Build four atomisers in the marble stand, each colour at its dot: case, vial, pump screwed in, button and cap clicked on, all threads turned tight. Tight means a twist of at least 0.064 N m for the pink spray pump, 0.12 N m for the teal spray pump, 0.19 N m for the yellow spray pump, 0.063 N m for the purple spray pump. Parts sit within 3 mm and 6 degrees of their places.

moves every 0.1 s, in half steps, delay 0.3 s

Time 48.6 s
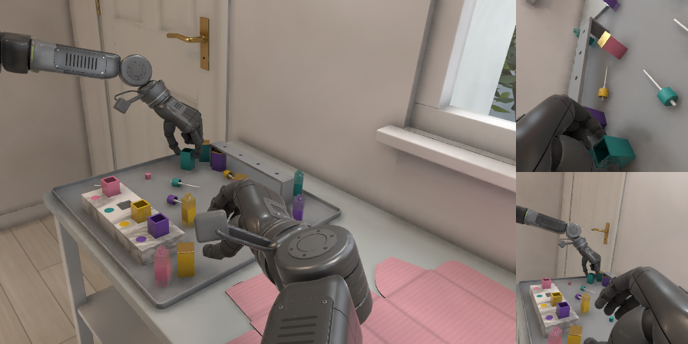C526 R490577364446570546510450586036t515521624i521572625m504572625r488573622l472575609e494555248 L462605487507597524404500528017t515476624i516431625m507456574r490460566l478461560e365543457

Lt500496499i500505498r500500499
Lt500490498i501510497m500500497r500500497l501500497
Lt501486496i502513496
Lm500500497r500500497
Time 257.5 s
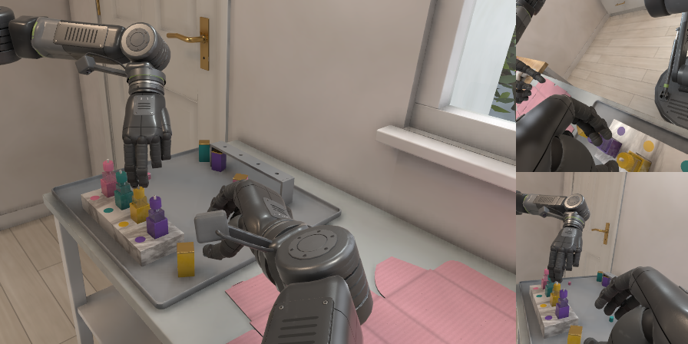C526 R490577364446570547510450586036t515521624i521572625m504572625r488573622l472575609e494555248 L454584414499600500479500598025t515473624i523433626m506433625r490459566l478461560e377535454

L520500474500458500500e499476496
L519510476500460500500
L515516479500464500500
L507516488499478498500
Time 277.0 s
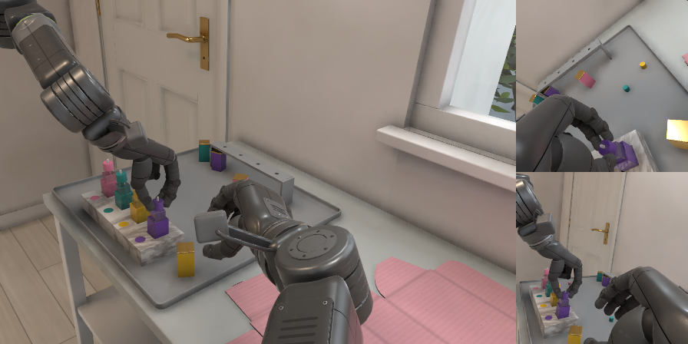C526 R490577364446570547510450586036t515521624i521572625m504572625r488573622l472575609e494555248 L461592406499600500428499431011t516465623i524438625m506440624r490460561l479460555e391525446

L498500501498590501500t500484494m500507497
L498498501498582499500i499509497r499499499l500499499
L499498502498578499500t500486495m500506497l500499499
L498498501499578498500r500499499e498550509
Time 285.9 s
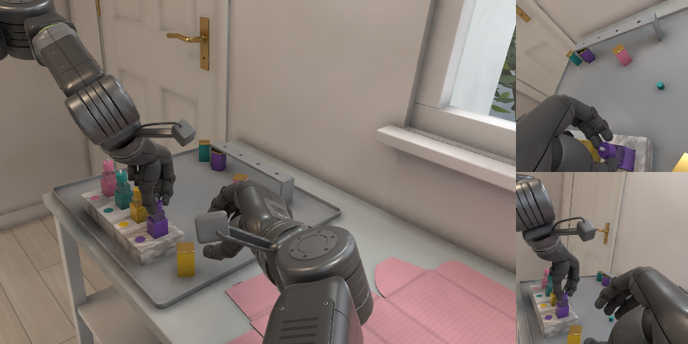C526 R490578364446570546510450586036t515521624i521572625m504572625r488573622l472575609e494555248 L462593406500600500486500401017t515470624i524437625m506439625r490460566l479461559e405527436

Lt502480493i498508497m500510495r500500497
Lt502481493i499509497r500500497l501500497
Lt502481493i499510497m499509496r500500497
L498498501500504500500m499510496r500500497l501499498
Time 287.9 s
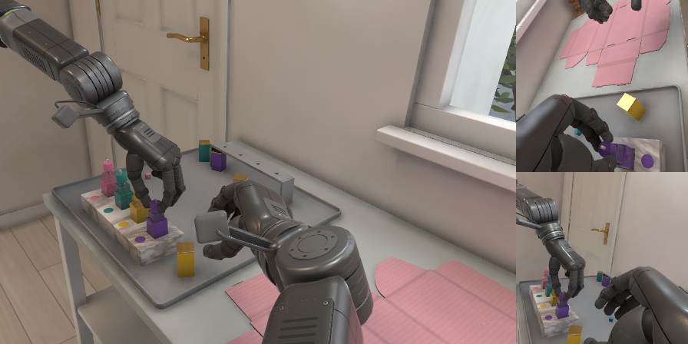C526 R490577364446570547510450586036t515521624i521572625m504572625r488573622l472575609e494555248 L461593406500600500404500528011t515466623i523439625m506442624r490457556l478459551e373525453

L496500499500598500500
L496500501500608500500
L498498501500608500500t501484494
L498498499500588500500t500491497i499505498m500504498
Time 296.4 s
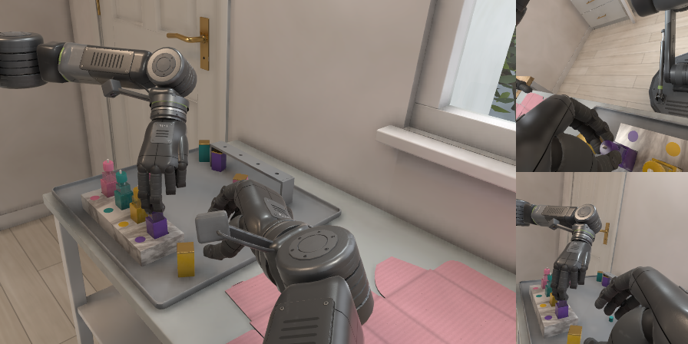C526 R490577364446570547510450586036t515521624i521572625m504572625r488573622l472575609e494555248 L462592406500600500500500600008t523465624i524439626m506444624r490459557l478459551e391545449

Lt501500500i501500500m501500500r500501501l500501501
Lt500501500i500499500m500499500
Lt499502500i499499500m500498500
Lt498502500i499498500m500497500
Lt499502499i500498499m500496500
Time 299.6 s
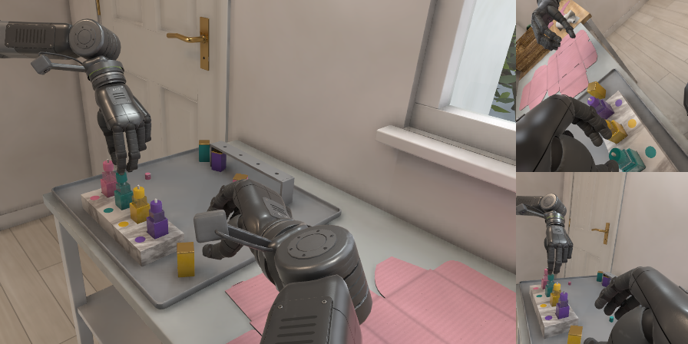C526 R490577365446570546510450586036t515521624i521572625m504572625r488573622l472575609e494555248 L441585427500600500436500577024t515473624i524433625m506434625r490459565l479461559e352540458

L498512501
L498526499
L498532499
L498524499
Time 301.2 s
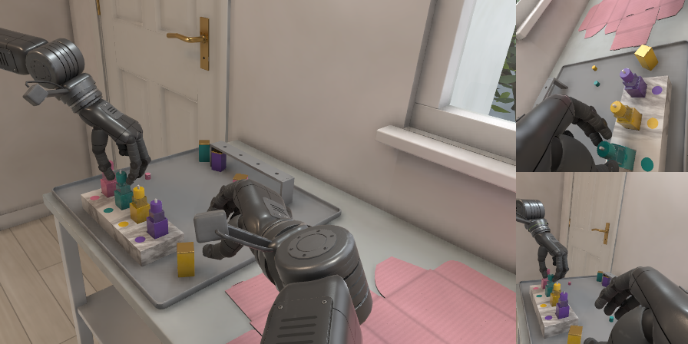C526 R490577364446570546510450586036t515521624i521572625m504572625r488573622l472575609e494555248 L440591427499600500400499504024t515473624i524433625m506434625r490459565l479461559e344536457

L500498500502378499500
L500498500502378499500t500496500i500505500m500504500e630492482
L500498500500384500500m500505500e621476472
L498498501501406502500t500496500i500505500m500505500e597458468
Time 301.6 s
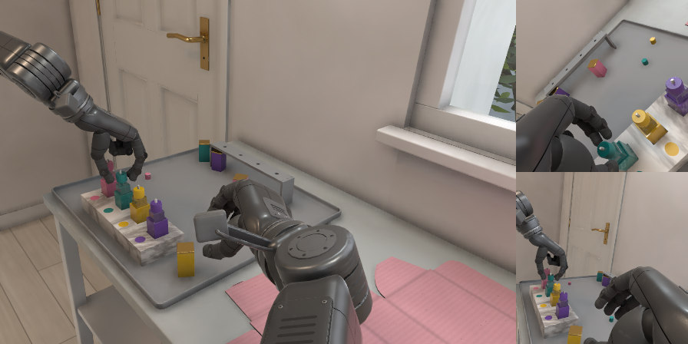C526 R490577365446570546510450586036t515521624i521572625m504572625r488573622l472575609e494555248 L440591427500600499415500448024t515473624i524433625m506434625r490459565l479461559e355535458

L496496499501440502500t500499500i500501500m500501500
L496498499501472502500t500491497i499505498m500504498r500500499l500499499
L496500501501496502500t501482494i499509497m499508496r500500497l501500498
L498500501500518500500t502482494i499509497m499509496l501499497
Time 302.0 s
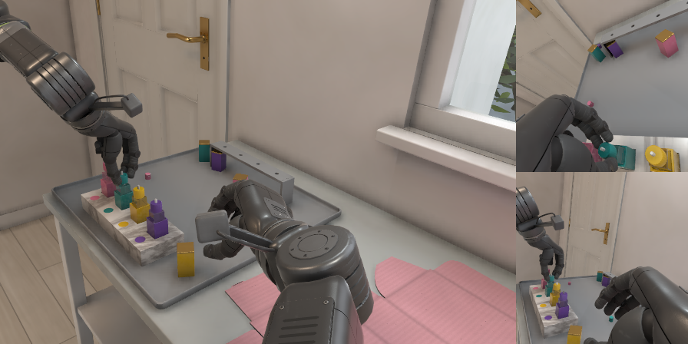C526 R490577364446570547510450586036t515521624i521572625m504572625r488573622l472575609e494555248 L441591427501600500482500402016t515469624i524438626m507438625r490459565l479461559e377531453

L498500501500548500500t502483494i499509497r500500497
L498500499498576501500t502483494i498509497m500509496r500500497l501500497e429498521
L496502501498598501500t502482494i498510497l500500498
L496502501500608500500t501481493i498511496m500510496r500500497l500500498e391502518
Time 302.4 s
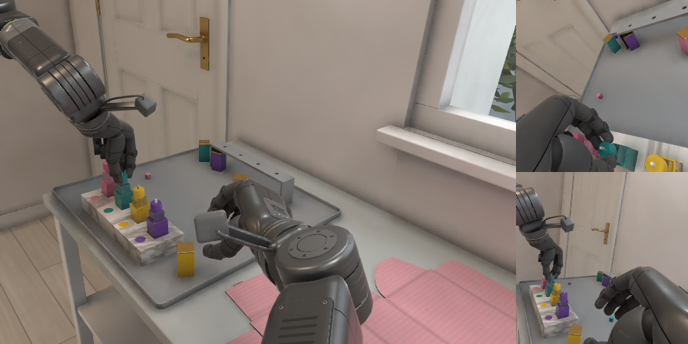C526 R490577364446570546510450586036t515521624i521572625m504572625r488573622l472575609e494555248 L441591428500600500490500401011t515466623i524440625m506439624r490459563l479461557e379530452

L496502499500614500500t501478492i498512496l500500498
L498500499500612500500t501478491m499510496r500499497l500499498
L498502499498604499500t501479492l500499498
L498502501498598499500t501481493i498511496m500509496
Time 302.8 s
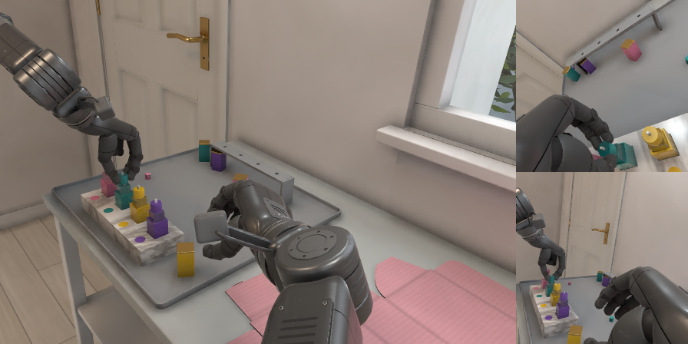C526 R490577364446570547510450586036t515521624i521572625m504572625r488573622l472575609e494555248 L441592428500600500437500422011t516466623i524440625m506440624r490459560l479460554e363530456

L498502501498590499500t501483494i498510497r499499499l500499499e458500497
L498502501498586499500t500484494i499509497m500508497
L498500499498584501500t500485495m500507497r500499499l500499499
L498502499498584501500t500486495i499508497r500499499e510538506
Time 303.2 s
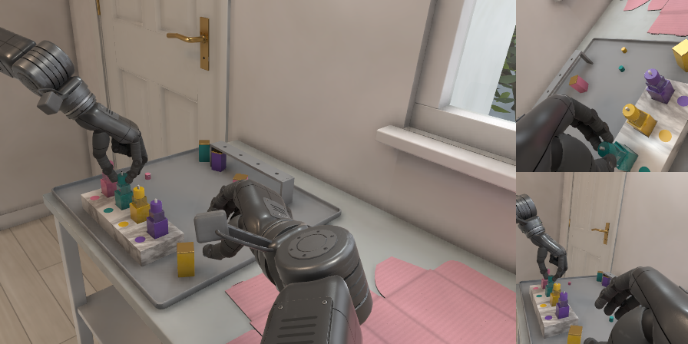C526 R490577364446570546510450586036t515521624i521572625m504572625r488573622l472575609e494555248 L441592427499600500402500481011t516466624i523440625m506440624r490459557l479460552e346533457

L499502498498586501500t500487496m500506498e523564508
L498502499498594501500i498507498e543570507
L498500499498604501500
L497500497498606501500t500485495
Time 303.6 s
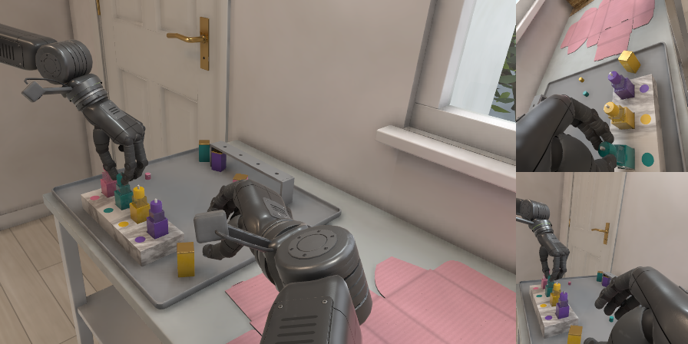C526 R490577364446570547510450586036t515521624i521572625m504572625r488573622l472575609e494555248 L441591428500600501407499537011t516466624i524440625m506440624r490457556l478458551e344534457

L499502496498600501500
L497502497498576501500t500487496e569508494
L497500497501546502500t500488496
L495500497501520502500t500494498i500503499m500503499
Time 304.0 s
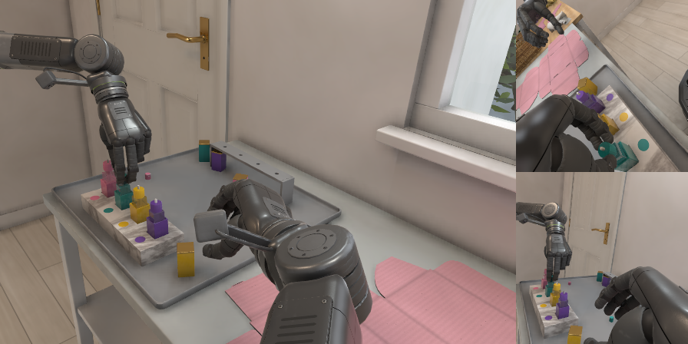C526 R490577365446570546510450586036t515521624i521572625m504572625r488573622l472575609e494555248 L441591428500600500448500586011t516466624i523440625m506440625r490457556l478458551e355544458

L495500497501508502500t500499500i500499500m500499500
Lt500501500
L498502499t500501500i500498500m500498500
Lt500502500i500498500m500497500
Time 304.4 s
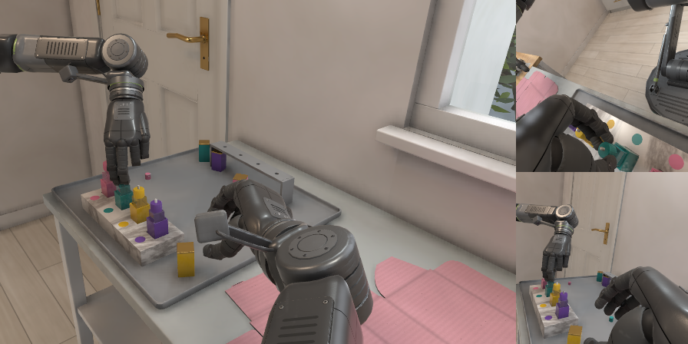C526 R490577364446570546510450586036t515521624i521572625m504572625r488573622l472575609e494555248 L441591428500600500482500598012t516467624i523440625m506440625r490457556l478458551e364545457

Lt500503500i500496500m500496500
hold
hold
hold
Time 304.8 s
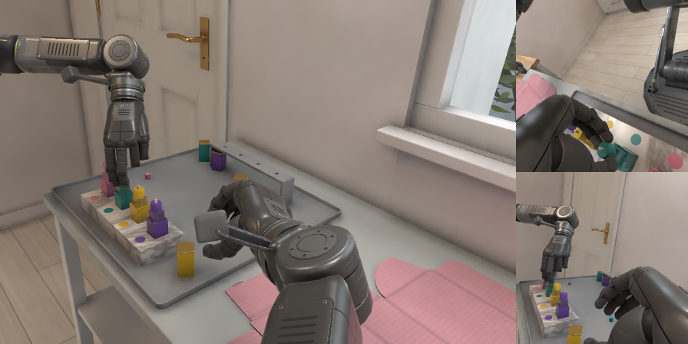C526 R490577364446570546510450586036t515521624i521572625m504572625r488573622l472575609e494555248 L441592427500600500483500599017t516469624i523438625m506438625r490457556l478458551e364545457

Li500499500m500499500r500502504l500502504
Lt500501500r500501504l500501503
Lr500502507l501502506
Ll501500503
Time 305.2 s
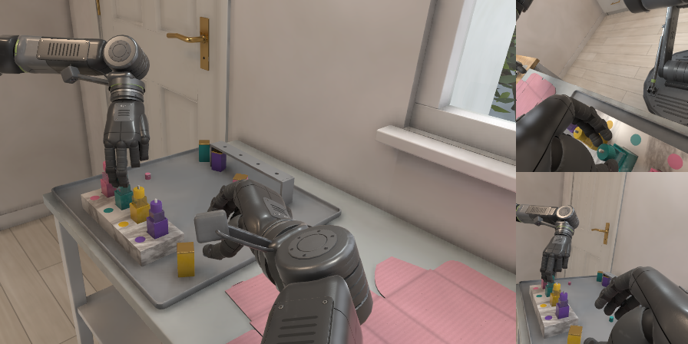C526 R490577364446570547510450586036t515521624i521572625m504572625r488573622l472575609e494555248 L441592427500600500483500599022t515472624i523435625m506435625r490457556l478458551e364545457

Lr500500503l500500503
Lr500500502l500500502
Lr500500502l501501503
L499496502r500500502l501500501
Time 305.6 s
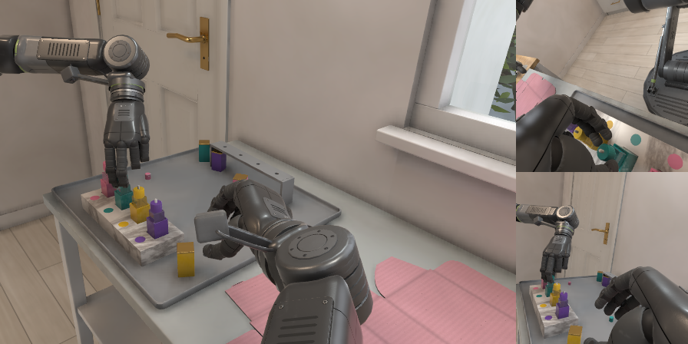C526 R490577364446570547510450586036t515521624i521572625m504572625r488573622l472575609e494555248 L441592427500600500483500599023t515472624i523434625m506434625r490460563l478460557e364545457

L499496502500498500500l500500501
L501498502500494500500
L498498501500484500500
L498500501500456500500
L498498501500424500500
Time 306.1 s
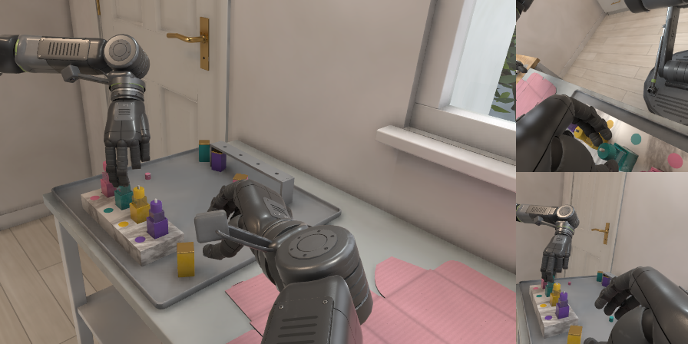C526 R490577364446570546510450586036t515521624i521572625m504572625r488573622l472575609e494555248 L441592428500600500482500598024t515472624i523434625m506434625r490459566l479461559e364545457

L496498501500400500500e419482505
L496496499501392498500
L498496499501396498500
L499496498499404498500
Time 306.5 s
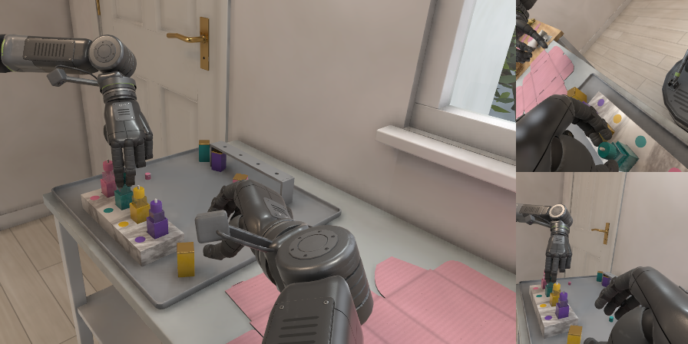C526 R490577364446570546510450586036t515521624i521572625m504572625r488573622l472575609e494555248 L441592428499600500450500586024t515472624i523434625m506434625r490459566l478461560e358545458

L499498498498410499500
L499498498499410498500
L498498499500410500500e504510501
L498498501500406500500
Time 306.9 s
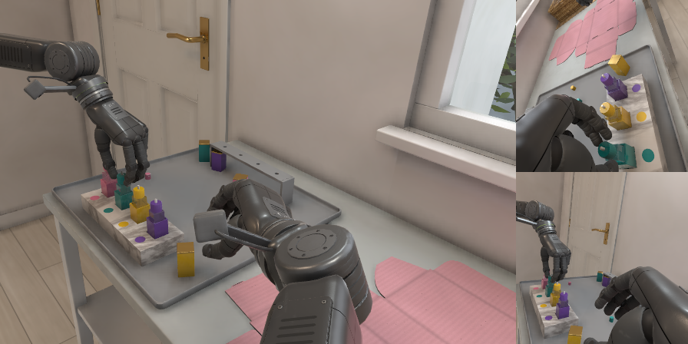C526 R490577364446570547510450586036t515521624i521572625m504572625r488573622l472575609e494555248 L441592428500600500407500537024t515472624i523434625m506434625r490459566l478461560e345541458

L498498501500398500500
L500498500502390499500
L502498499502384499500
L500498500500384500500t500496500i500505500m500504500
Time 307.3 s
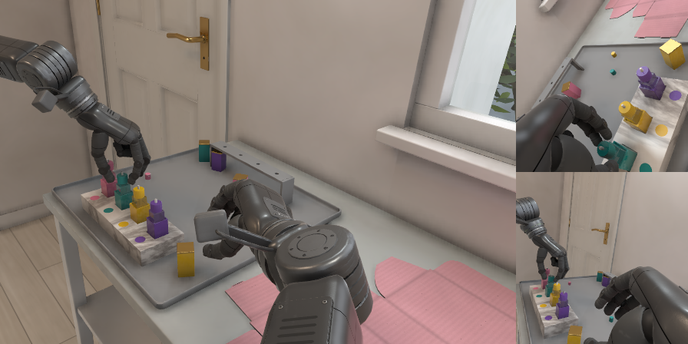C526 R490577364446570546510450586036t515521624i521572625m504572625r488573622l472575609e494555248 L441592428499600500403499477024t515472624i523434625m506434625r490459566l478461560e345541458

L500498500500390500500e616496484
L498496501502412501500i500505500m500504500e596484481
L498496499502446501500t500497500m500503500
L496498499501476502500t500492498i500504499m500503499r500500499l501500499
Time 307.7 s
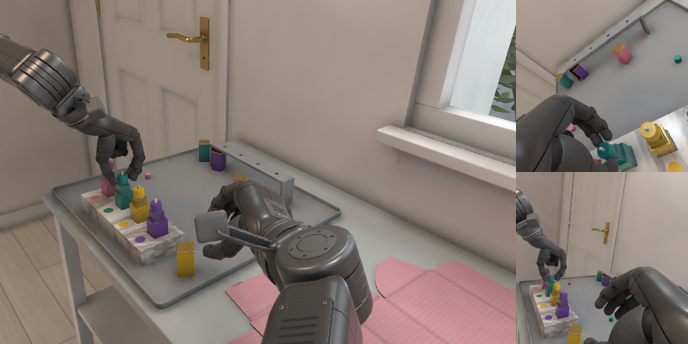C526 R490577364446570546510450586036t515521624i521572625m504572625r488573622l472575609e494555248 L441592428501600499444500417019t515471624i523436625m506436625r490459566l478461560e362542457

L496500501501498502500t502482494i499509497m499508497r500500497l501500497
L496500501500522500500t503475490i498513495m499511495
L498498501500554500500t503478491i498512495m499511495r500500497l501500497
L496498501498586501500t502478492i497513496m500512495r500500497e413494515
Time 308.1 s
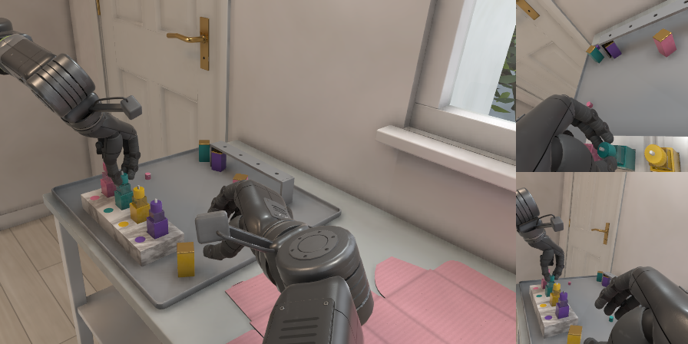C526 R490577364446570547510450586036t515521624i521572625m504572625r488573622l472575609e494555248 L441592428501600500474500404014t515468624i524439625m506439625r490459566l478461559e374540455

L496498501500606500500t501479492i497512496l500500498
L496498501500614500500t501480492i498511496m500511495r500500497l500500498
L498500499499612498500t500484494i499509496m500508496l500500498e399504502
L498498501498608499500t500487495i499507497m500506497r500499497l500499498
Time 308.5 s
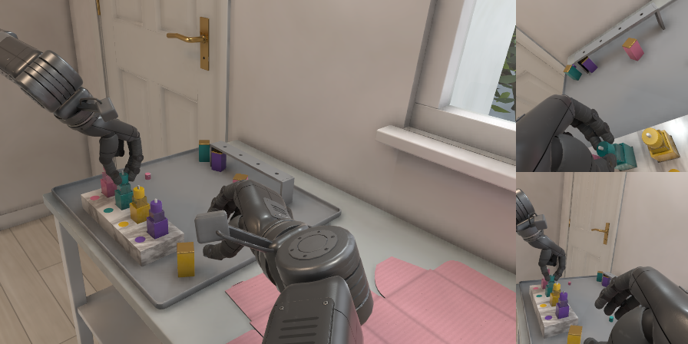C526 R490577364446570547510450586036t515521624i521572625m504572625r488573622l472575609e494555248 L441592428499600500439500421010t516465623i524441625m506440625r490460561l479461555e366540457

L498498501498600499500t499489497i498506498m500505498l500499498
L498498501498594499500t499489497
L500498500499590498500t500486496i498507498m500507498r499499499l500499499
L499498502499590498500t500486496m500506498l500499499
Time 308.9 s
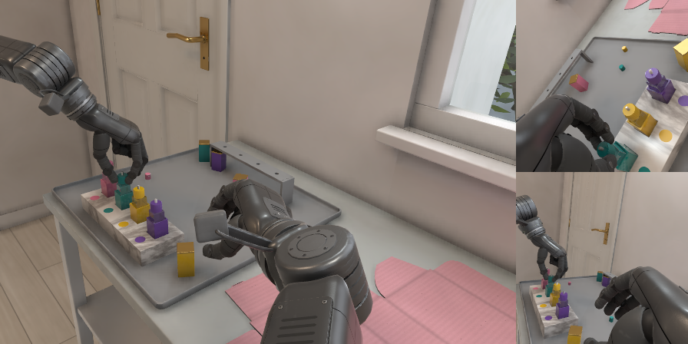C526 R490577364446570547510450586036t515521624i521572625m504572625r488573622l472575609e494555248 L441592428499600500402499482011t516466623i524441625m506440624r490459558l479460553e347540458

L500498500499590498500t499488496i499506498m500505498r500499499
L500498500500598500500t499490497i499505498m500504498r500499499e546542502
L499498498500610500500t499492497
L498500499498614501500t499493498i499504499
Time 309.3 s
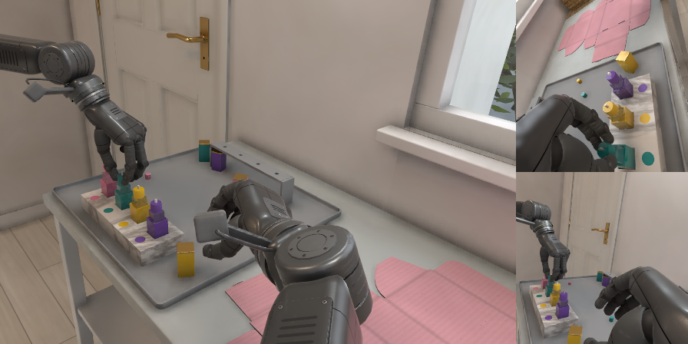C526 R490577364446570546510450586036t515521624i521572625m504572625r488573622l472575609e494555248 L441592428500600500408500540011t516466624i524441625m506440625r490458557l478459551e344542458

L498498499498606499500t499493498m500503499
L498498499499578498500t500497499i500502499m500501499
L498498499502544499500t500499500i500500499m500499500
Lt500501500i500499500m500499500
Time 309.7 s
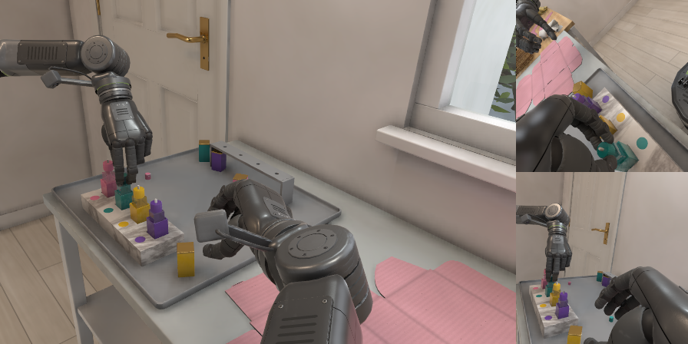C526 R490577365446570546510450586036t515521624i521572625m504572625r488573622l472575609e494555248 L441592428500600500455500589012t516467624i524440625m506440625r490457556l478459551e355548458

L498498499501498502500t500501500i500498500m500498500
L498500501500468500500t500502500i500498500m500497500e472492505
L498500501500434500500t500503500i500496500m500496500
L496498501502408499500t500503500
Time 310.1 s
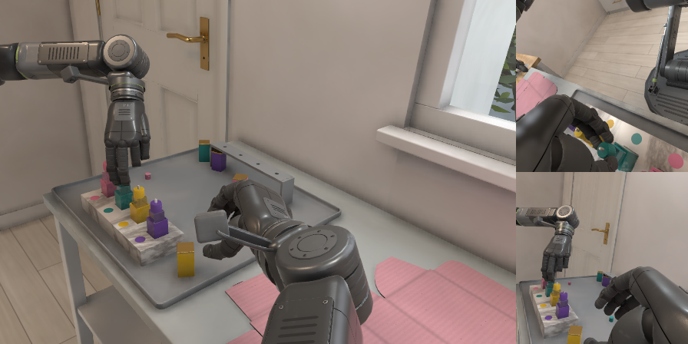C526 R490577364446570547510450586036t515521624i521572625m504572625r488573622l472575609e494555248 L441592428500600500482500598015t516468624i524439625m506438625r490457556l478459551e364550457

L496496501500394500500i500498500m500499500
L498496501499394498500t499501500i500499500m500499500r500500503l500500503e425476499
L498498499499398498500t499501500i500499500r500501504l500501503
L499498498499404498500r500502507l501502506
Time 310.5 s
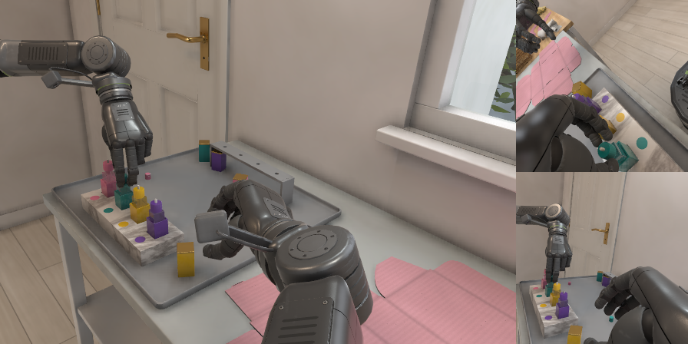C526 R490577364446570546510450586036t515521624i521572625m504572625r488573622l472575609e494555248 L441592428499600500441499581022t516472624i524435625m506434625r490457556l478459551e355549458

L498498499500408500500
L499496498500408500500r500499503l500500503
L498498499500404500500r500500502l500500502
L500498500499396498500r500500502
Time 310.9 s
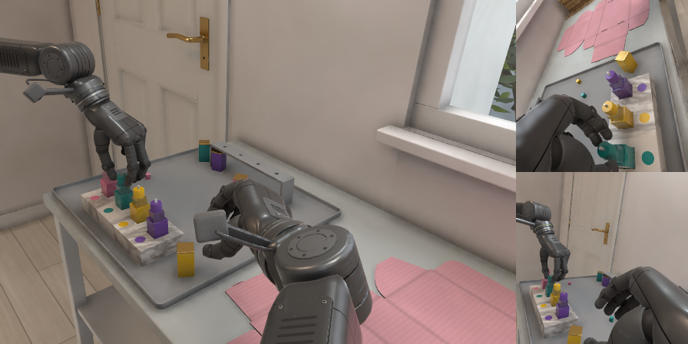C526 R490577364446570547510450586036t515521624i521572625m504572625r488573622l472575609e494555248 L441592428500600500404500527024t515472624i524434625m506434625r490459562l478460556e344544458

L500498500499390498500
L500496500502384499500r500501501l501500501
L500496500502384501500t500496500i500503500m500503500
L500498500501390502500t500495500i500504500m500504500e618500485
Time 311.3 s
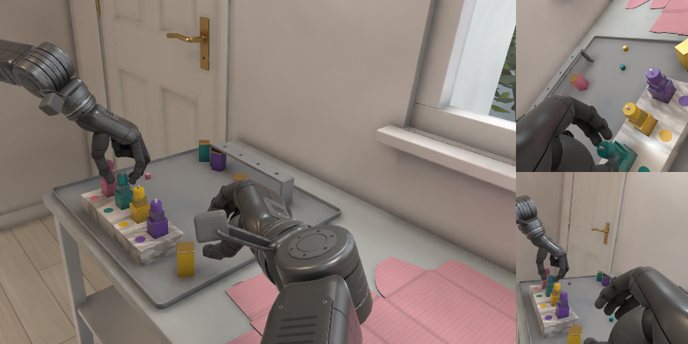C526 R490577365446570546510450586036t515521624i521572625m504572625r488573622l472575609e494555248 L441592428500600499407500464024t515473624i524434625m506434625r490459565l478461559e347544458

L498500499500406500500i500504500e601480482
L496498499502438501500t500499500i500501500e568470484
L496498501502468501500t500493498i499503499m500503499r500500499l500500499
Lt502482494i498508498m500507497r500500497l500500497e515486494
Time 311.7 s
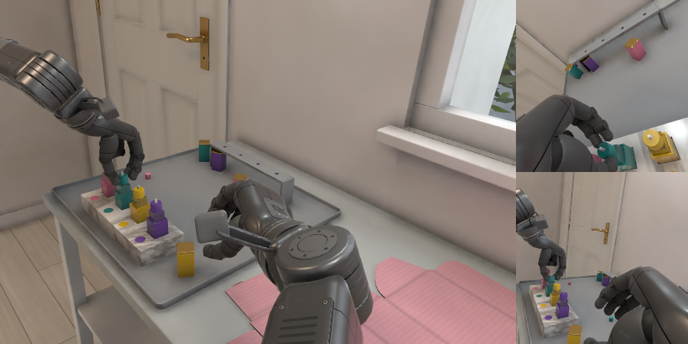C526 R490577364446570546510450586036t515521624i521572625m504572625r488573622l472575609e494555248 L441592428501600499455500411017t515469624i524437625m506437625r490460566l479461559e366545457

L496500501t503474490i498512496m500512495
Li498512496r500500497l501500497
Lt502481493r500500497
Li498510496r500500497l501499498
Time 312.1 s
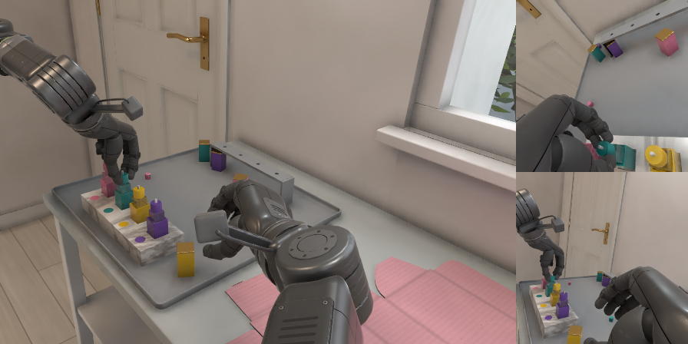C526 R490577364446570546510450586036t515521624i521572625m504572625r488573622l472575609e494555248 L441592428500600501475501403012t515465623i523439625m506438624r490460564l479461558e375541455

Lt501483494i499509497m499510496r500500497l500500498
L498498501500504500500t501485495i499508498m499508497r500500497l500500498
L498498501500508500500t501486495i499507498l500500498e492488502
L498498501500532500500t501487495i498506498m500507497r500499498l500499498e467484509
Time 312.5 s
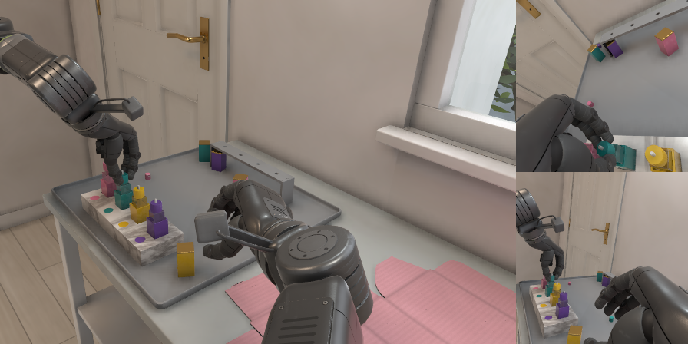C526 R490577364446570547510450586036t515521624i521572625m504572625r488573622l472575609e494555248 L441592428500600500475500403011t515465624i524440625m506439624r490460561l479460555e375540455

L498498499498564501500t501488496
L496500499498594501500l500499499
L496498501500610500500t501485495i499507497r499499499l500499499e382502517
L496498501499614498500t501483494i499508497m500508497
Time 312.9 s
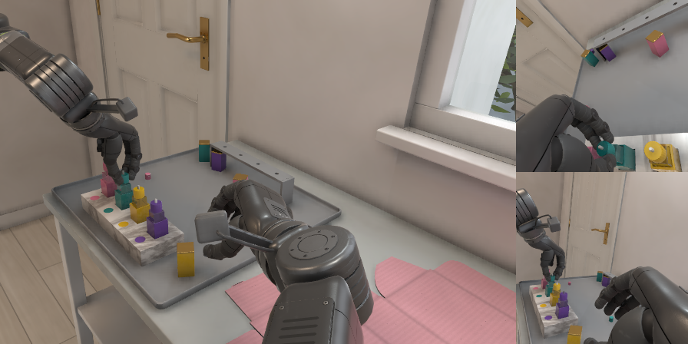C526 R490577364446570547510450586036t515521624i521572625m504572625r488573622l472575609e494555248 L441592428500600500462500407011t515465624i524440625m506439625r490460558l479460552e373538455

L496498501499610498500r500498499
L498498501498604499500t501481493i498510497m500510496
L498498501499598498500e451498496
L500498500499594498500t500482493i498509497m500509496
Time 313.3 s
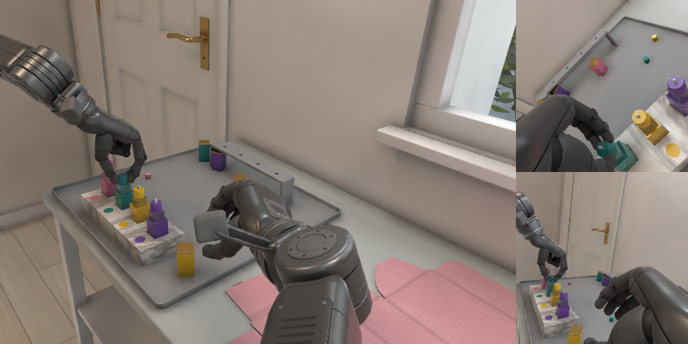C526 R490577364446570546510450586036t515521624i521572625m504572625r488573622l472575609e494555248 L441592428499600500411499454011t516465624i524440625m506439624r490459557l478458551e354539458

L498498501499590498500t500483494
L498498501498590499500
L500498500498592499500e528538503
L500498500500602500500t500484495i499507498m500508497
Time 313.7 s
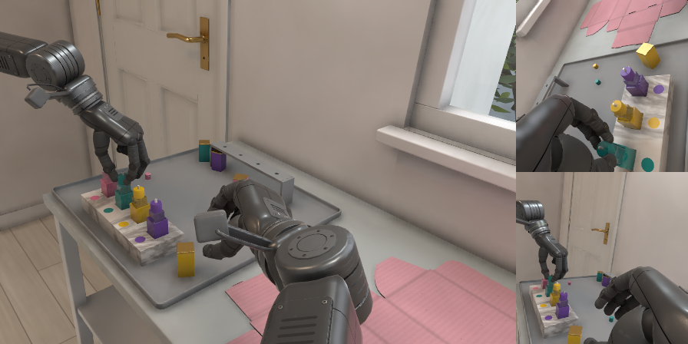C526 R490577365446570547510450586036t515521624i521572625m504572625r488573622l472575609e494555248 L441592428499600501400499509011t516465624i524440625m506439624r490458556l478458551e344539457

L498498499500610500500t500485495
L498498499500610500500m500507497
L499498498499600498500t500489496i499505498m500506498
L499498498499570498500t500496499i500502499m500502499
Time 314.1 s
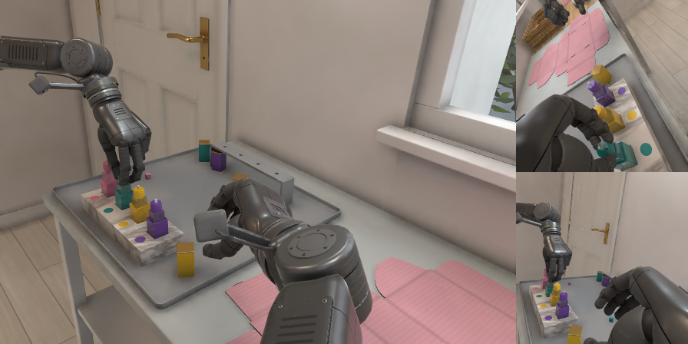C526 R490577365446570546510450586036t515521624i521572625m504572625r488573622l472575609e494555248 L441592428499600500430500571011t516465624i524440625m506439625r490458556l478458551e348544458

L498498499500538500500t500501500i500499500m500499500
L496498499501508502500t500501500i500499500m500499500
L496498501502490499500t500501500i500498500m500498500
L498500501502458499500t500502500i500498500m500498500
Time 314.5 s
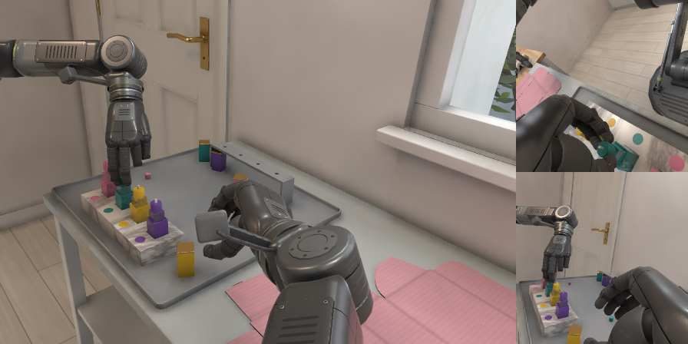C526 R490577365446570546510450586036t515521624i521572625m504572625r488573622l472575609e494555248 L441592428500600499480501598012t516466624i524439625m506439625r490458556l478458551e363548457

L498500501502426499500t500503500i500497500m500496500
L498498499500402500500m500497500e419486505
L496498499500392500500m500499500
L498496499499394498500t500502500i500499500r500502502l500501501
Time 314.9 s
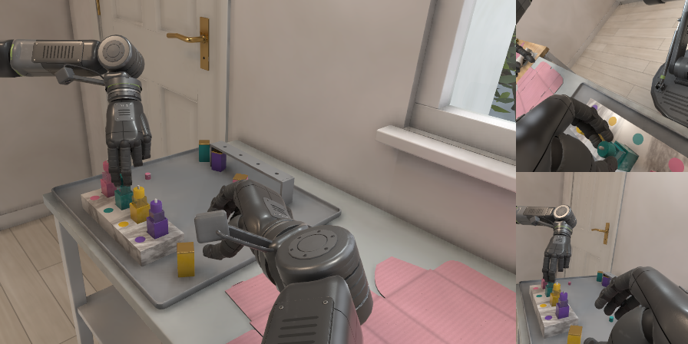C526 R490577364446570547510450586036t515521624i521572625m504572625r488573622l472575609e494555248 L441592428500600500466500594017t516469624i524437625m506436625r490458556l478458551e362548457

L498496499499400498500r500502506l500502505
L499498498499406498500i499499500l500501504
L500498500499406498500m500499500l500501503
L500498500500406500500r500500502l500500502
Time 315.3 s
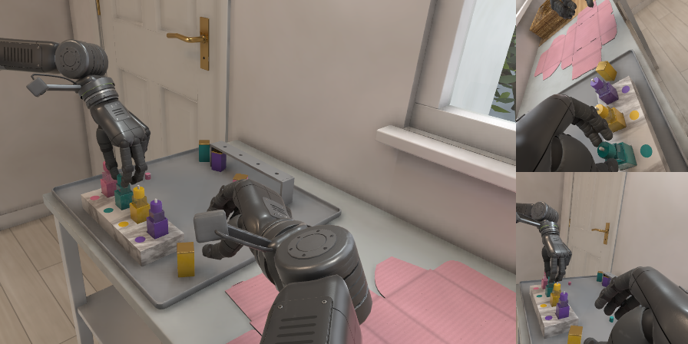C526 R490577364446570547510450586036t515521624i521572625m504572625r488573622l472575609e494555248 L441592428500600501414499551022t516471624i524435625m506434625r490459557l478459552e347545458

L498496501500402500500r500500502
L498498499500396500500l501500502
L500498500499388498500r500500502
L500498500500382500500r500500502l500500502e607498499
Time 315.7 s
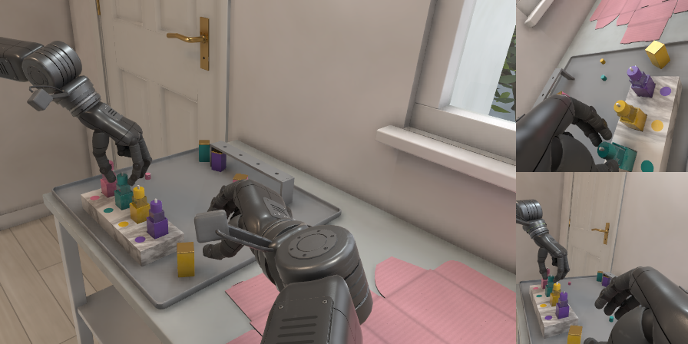C526 R490577365446570546510450586036t515521624i521572625m504572625r488573622l472575609e494555248 L441592428499600500400499492023t515472624i523434625m506434625r490460563l478460556e344543458

L500496500502384499500t500496500i500504500m501504500r500500502l500501502
L500496500502392501500e616490484
L498498501502416501500t499496500i500504500m500504500
L496498499501448502500t500499500i501500500m500501500
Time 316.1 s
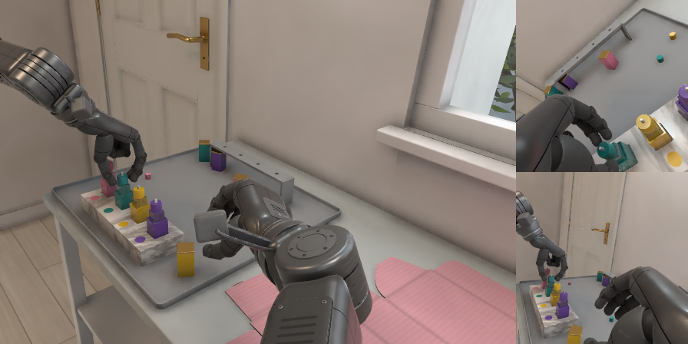C526 R490577365446570546510450586036t515521624i521572625m504572625r488573622l472575609e494555248 L441592428500600499431499427023t515472624i523434625m506434625r490460565l478460559e357544458

L496500499t501490497i500505499m499505498r500500499l500499499
L498498501501500502500t502479493i499509497m499509496r500500497l501500497e502492501
L498500501500526500500t503474490i498512496m499512495l501499497e479490506
L498498501500558500500t502477490r500500497
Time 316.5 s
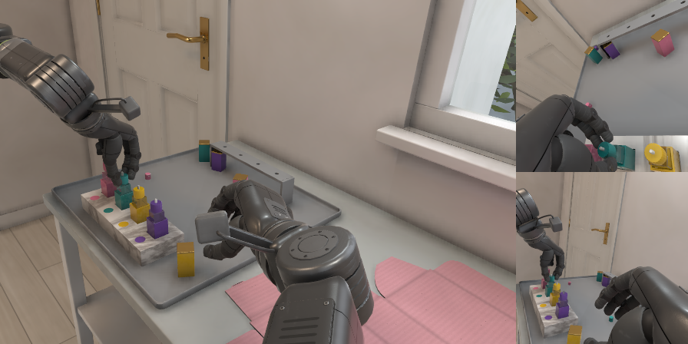C526 R490577364446570547510450586036t515521624i521572625m504572625r488573622l472575609e494555248 L441592428501600500473500404016t515468624i524438625m506437625r490460566l478461560e374543455

L496498501500588500500t503477490i497514495m500512495r500500497l501500498
L496500501500608500500t502478491l500500498e390498513
L496500499498614501500t502479492i497513495m500511495r499500497l500500498
L498500499498616501500t501481493i498512496m500510496l500500498
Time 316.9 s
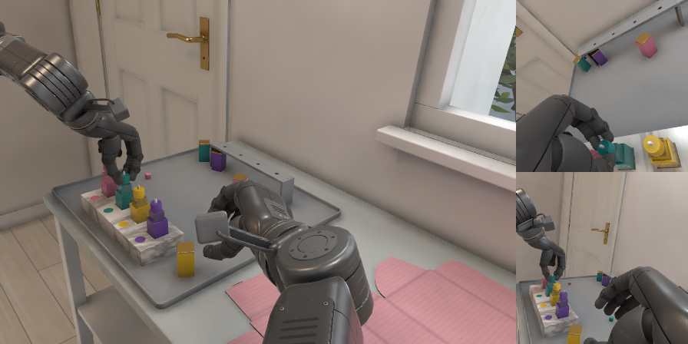C526 R490577364446570547510450586036t515521624i521572625m504572625r488573622l472575609e494555248 L441592428500600500452500412010t515464623i524439625m505439624r491460562l479460556e370542456

L498500501498610499500t501484494i498511496m501508497r500499497l500499498
L498498501499602498500t500485495i499510497m501507498l500499498
L498498501499596498500t500486495i499508497m500506498r500499498l500499498
L500498500499594498500t500487496i499507498m500505498
